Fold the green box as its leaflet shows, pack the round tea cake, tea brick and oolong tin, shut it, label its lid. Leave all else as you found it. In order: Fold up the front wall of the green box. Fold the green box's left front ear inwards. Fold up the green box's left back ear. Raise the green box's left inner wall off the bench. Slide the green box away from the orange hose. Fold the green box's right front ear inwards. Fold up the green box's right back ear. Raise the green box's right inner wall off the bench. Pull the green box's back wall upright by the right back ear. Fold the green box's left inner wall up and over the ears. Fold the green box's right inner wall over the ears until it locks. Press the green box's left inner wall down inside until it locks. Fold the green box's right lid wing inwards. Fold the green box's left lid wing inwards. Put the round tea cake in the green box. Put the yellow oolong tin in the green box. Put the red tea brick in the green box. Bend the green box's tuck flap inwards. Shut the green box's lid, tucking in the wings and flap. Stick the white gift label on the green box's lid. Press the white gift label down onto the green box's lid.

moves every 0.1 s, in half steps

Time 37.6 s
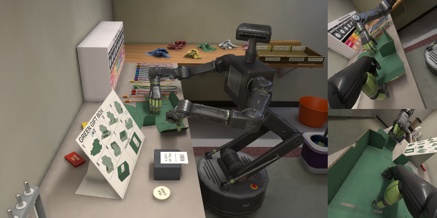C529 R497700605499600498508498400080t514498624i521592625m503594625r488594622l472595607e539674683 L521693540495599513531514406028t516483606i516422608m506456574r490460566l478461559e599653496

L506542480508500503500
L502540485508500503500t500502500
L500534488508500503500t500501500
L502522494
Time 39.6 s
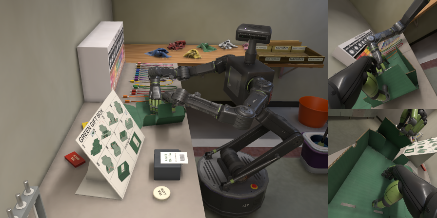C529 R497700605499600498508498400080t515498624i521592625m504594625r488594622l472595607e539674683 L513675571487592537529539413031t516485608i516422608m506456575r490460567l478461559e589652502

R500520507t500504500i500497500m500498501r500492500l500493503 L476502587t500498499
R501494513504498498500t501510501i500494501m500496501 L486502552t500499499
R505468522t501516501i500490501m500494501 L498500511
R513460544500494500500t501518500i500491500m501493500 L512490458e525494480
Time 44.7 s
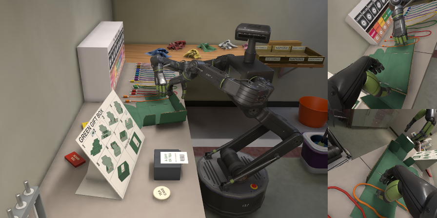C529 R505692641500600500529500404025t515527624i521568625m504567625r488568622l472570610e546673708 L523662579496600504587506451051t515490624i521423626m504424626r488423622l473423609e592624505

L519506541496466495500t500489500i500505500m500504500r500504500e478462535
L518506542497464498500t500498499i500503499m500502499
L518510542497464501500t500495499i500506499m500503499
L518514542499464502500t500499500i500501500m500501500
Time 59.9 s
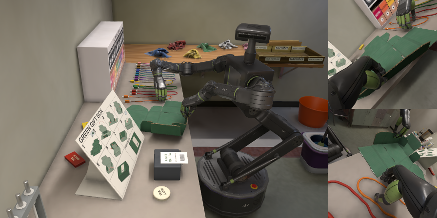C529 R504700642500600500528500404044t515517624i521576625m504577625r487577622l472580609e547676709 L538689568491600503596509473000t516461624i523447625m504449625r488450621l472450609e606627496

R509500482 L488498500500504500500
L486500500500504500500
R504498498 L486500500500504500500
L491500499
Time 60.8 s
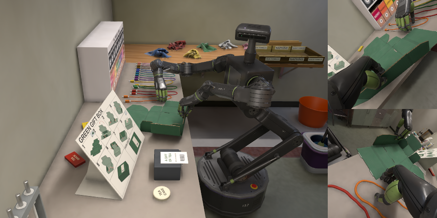C529 R505700640500600500528500404044t515517624i521576626m504577625r487577622l472580609e547676708 L534688568491600503595509470000t515460624i521447625m504449625r488450621l472450609e605625498

R517498504i501502500 L497500498i499514494r500502499
R518498505 L497498498
R518498505
R512498503 L497498501r501503499l501502499
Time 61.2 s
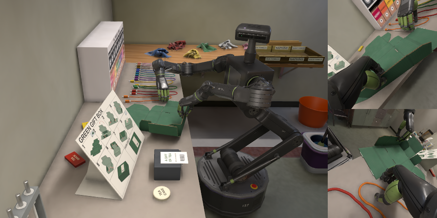C529 R508700641500600500528500404044t515517624i521576626m504577625r487577622l472580609e548677710 L534688568491600503595509470000t515460624i520448625m504449625r487449622l472450610e605625498

hold
Ri500502500
Ri500503500
R502494501 Lt501483493i500509496m500506496l501501500
R497474501 L503498502t500494498i500503499m500502499r500501500
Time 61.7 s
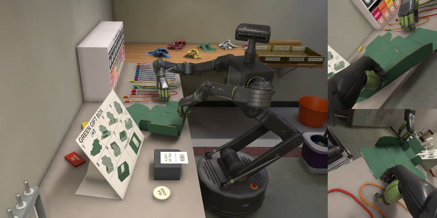C529 R509699641500600500528500404045t515517624i521577625m504577625r487577622l472580609e549677711 L533688568491600503595509470000t514461624i520448625m504449625r488449622l472450609e604625498

R496452502500504500500t500498500i500504500m500501500r500502500l500501500 L504498500t500501500i500499500m500499500r500499500l500499500
R504450505502514501500i500501500 L506498499t500503500i500497500m500497500r500496500l500497500
R513458506504526500500i500499500 L507496500t500505500i500495500m500495500l500495500
R517466506506532499500 L507476500t500517500i500485500m500484500r500482500l499478500
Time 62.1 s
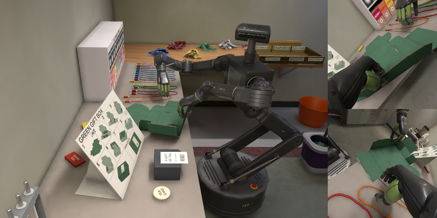C529 R509690642500600502518502402048t515515624i521580625m504578625r487579622l472580609e548673712 L534688568491600503595509470004t515464624i520445625m504446625r488447622l472448609e605626497

R522474507504534498500 L504456500t500532499i500475500m500474500r500472500l500470500
R525478506504534498500 L500448507498504499500t500530500i501470501m500470501r500468500l500471500
R523480505506534499500 L494452517498510499500t500518500i501478500m500479500l501480499
R523480505506534499500 L477468540497520498500i501488500m500488500r500488499l502491499e467472526
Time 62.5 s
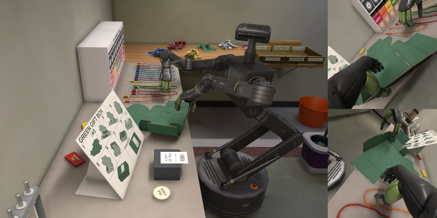C529 R514685643503600505492505400048t515515624i521579625m504578625r487579622l472580609e550671717 L534678569492600503594509467065t515495624i520415626m504415626r488414622l471415610e606622498

R523480505506534499500 L460484560498532496500e443470542
R521480504506534499500 L453492570496536495500l501497499
R522478502506534499500 L454492568496536495500
R522478502504534498500 L457494568498536496500
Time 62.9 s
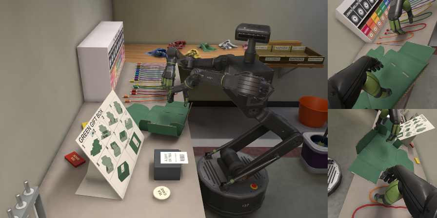C529 R519681644505600508467509406048t515515624i521578625m504578625r487579622l472580609e552668721 L524676583496600501583504444070t515496624i521411625m504411625r487410621l473410609e592617509

R523478501504534498500 L457494568498536496500
R523478501506534499500 L454494568498536496500
R523478501506534499500 L457494565498532496500
R523480498506534499500 L475496539498520499500e464510539
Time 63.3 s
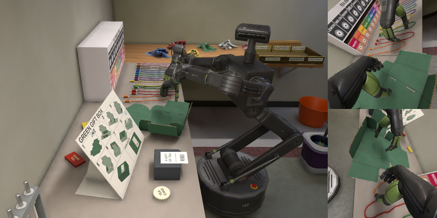C529 R524677645509599510444513418048t515515624i521578625m504578625r487579622l472580609e551665721 L514675598500600500565500424070t515496624i521411625m504411625r487410621l473409608e577621521

R524478496506534499500e490476494 L495496511
R524476496506534499500e490470494
R521478497506532499500e490470494
R514488497504520498500e493478496
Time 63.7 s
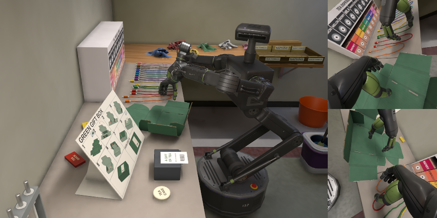C529 R528673644512599511425516436048t515515624i521578625m504578625r487579622l472580609e549659720 L514674600500600500563500422070t515496624i521411625m504411625r487410621l473409608e576621522

Re496492495
hold
hold
hold
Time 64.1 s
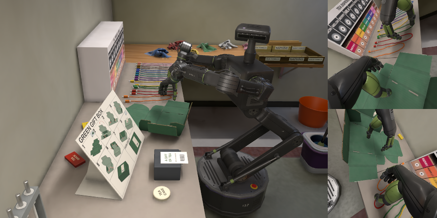C529 R529672644514598511423518438048t515515624i521578625m504578625r487579622l472580609e549658719 L513675600500600500563500422070t515496624i521411625m504411625r487410621l473409608e576621522

hold
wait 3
B500503498
B499510493
L503498495 B498521485
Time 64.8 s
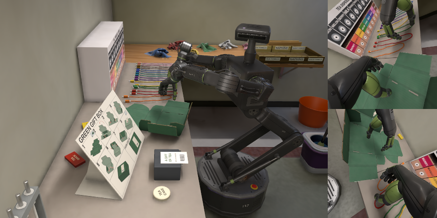C529 R529672644514598511423517439048t515515624i521578625m504578625r487579622l472580609e550658718 L513675600500600500562500422070t515496624i521411625m504411625r487410621l473409608e575621521

B498533477
B498543470
B497550465
B497556460
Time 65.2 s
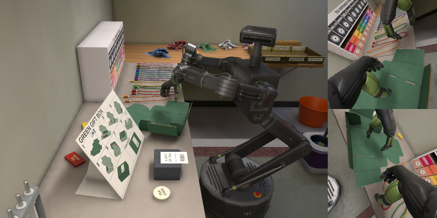C529 R536672635515598510418518446048t515515624i521578625m504578625r487579622l472580609e563658708 L516675592500600500555500416070t515496624i521411625m504411625r487410621l473409608e571621508

L502498504 B497561457
B497564455
B497565455
B498564454
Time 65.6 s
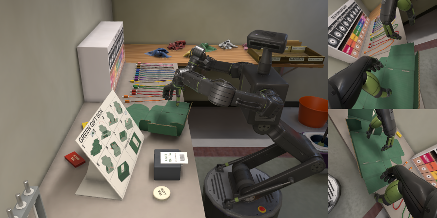C529 R543672623516598508412517456048t515515624i521578625m504578625r487579622l472580609e581658690 L519675583500600500545500410070t515496624i521411625m504411625r487410621l473409608e561621491

B498561457
B497554462
B497548466
B498539472
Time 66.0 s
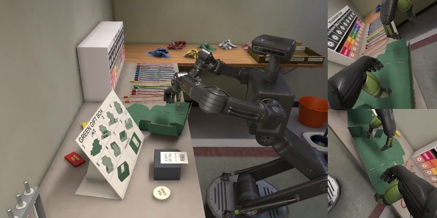C529 R550672607517598506407518469048t515515624i521578625m504578625r487579622l472580609e595658671 L520675571500600500532500405070t515496624i521411625m504411625r487410621l473409608e551621477

B498530479
B499519486
B499508494
hold
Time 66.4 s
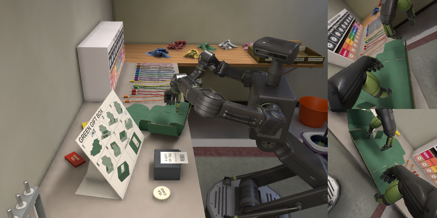C529 R551672602517598505405518473048t515515624i521578625m504578625r487579622l472580609e600658664 L520675567500600500527500404070t515496624i521411625m504411625r487410621l473409608e547621472

hold
hold
hold
hold
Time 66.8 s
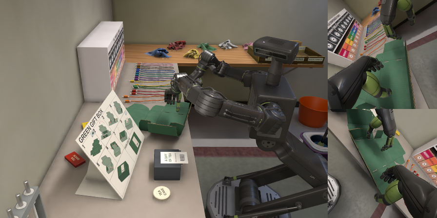C529 R552672603517598505405517473048t515515624i521578625m504578625r487579622l472580609e599658664 L520675568500600500527500404070t515496624i521411625m504411625r487410621l473409608e547621472

hold
hold
R496504500500512504500 L491532504500516500500
R489510498500522512500 L480570509500530500500r500503500l500502501
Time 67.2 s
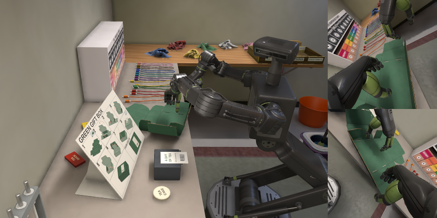C529 R551673603516599504404516477048t515515624i521578625m504578625r487579622l472580609e599658664 L519677568499600500523500403070t515496624i521411625m504411625r487410621l473409608e546624473

R487514499499526513500 L483588508501526498500t500494500i500502500m500501500
R487512499499526513500 L494588506500518500500t501492500i500504500m500502500e483556515
R489514498500526512500 L501572503500510500500t500494500i500503500r500500501l499500500e490538512
R490520496500526512500 L502554501t500501500i500499500m500499500r500499500l500499500e494528506
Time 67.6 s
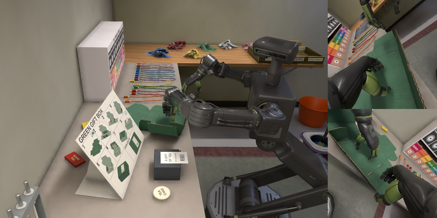C529 R547676603507600501400507496048t515515624i521578625m504578625r487579622l472580609e600660664 L517696570500600500508500400061t515489624i521414625m504412625r488412621l473411609e542636476

R489532498500522512500 L501538498t500506500i500497500r500498500l500498499e496520502
R489544498501518510500 L501526498
R490554501 L502524497i500496500
R491560504500504500500 Lt500505500m500497500
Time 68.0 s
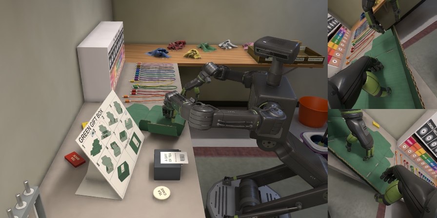C529 R545686602500600500400500509048t515515624i521578625m504578625r487579622l472580609e601665664 L517699570499600501508501400063t515492624i521414625m504413625r487411621l473409608e541639476

R491562504500502500500 Lt500505500i500495500
R492556502 Lt500506500i500494500m500496501
R497534501 Lt500506500i501493500
Lt500507500i501492500
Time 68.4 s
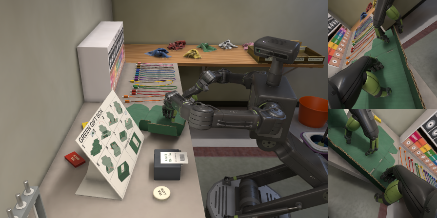C529 R544697603500600500401500510048t515515624i521578625m504578625r487579622l472580609e604671664 L516699570500600501508501400065t515493624i521413625m504411625r487411621l473409608e541639476

Lt500507500i501492500
R498498499 Lt500507500i500498500
Li499503500m500496501
Lt500507499m500495501
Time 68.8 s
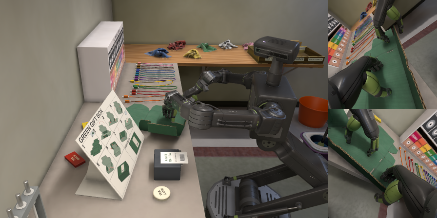C529 R544697603500600500401500510048t515515624i521578625m504578625r487579622l472580609e604671664 L516699571499600501508501400069t515494625i521408625m504412625r487411621l473409608e541638477

R497498498 Li500504500
Lt500508499i500503500m500494501
Li500504500
R498500499
Lt500505500i500504500
Lm499493502
